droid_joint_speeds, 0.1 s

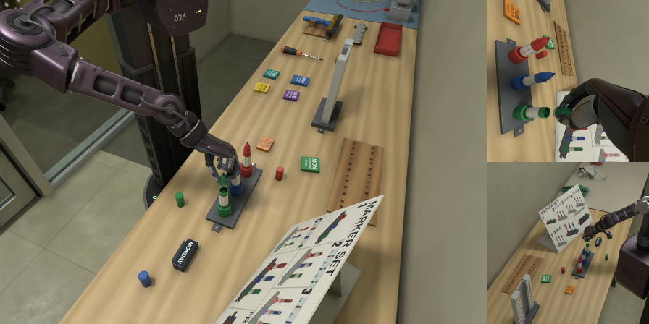R joints 91 62 -121 110 42 -24 13, 510 -214 153, 37 -21 -91, 52 85 1, 9, tips 13 28 104, 20 49 105, 6 50 105, -8 35 47, -18 35 42. Torso joints 728. Base. Camera 872 -503 695, -49 48 -73, 68 73 2

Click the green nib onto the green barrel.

[-0.03, -0.01, 0.00, -0.04, -0.02, 0.03, 0.00, 1.00, 0.000, 0.000, 0.000, 0.000, 0.000, 0.000, 0.000, 0.000, 0.000, 0.000, 0.000, 0.000, 0.000, 0.000, 0.000, 0.000, 0.000, 0.000, 0.00]
